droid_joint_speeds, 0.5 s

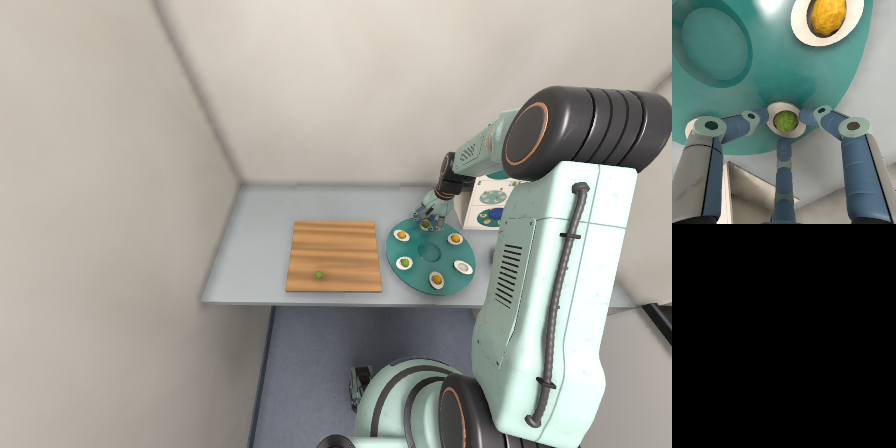R joints 13 39 97 2 39 -27, 514 -117 -5, 1 0 -100, 97 23 1, 38, tips 0 -27 146, 23 13 146, -23 14 146. Torso joints 309. Base. Head 0 54. Camera 43 210 642, 58 0 -81, 0 -100 0

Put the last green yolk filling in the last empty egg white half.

[-0.23, -0.30, 0.32, -0.04, -0.02, 0.09, 0.71, 0.000, -0.004, 0.000, 0.006, 0.003, 0.000, -0.005, 0.002, 0.000, 0.000, 0.000, 0.000, 0.000, 0.00, 0.00]
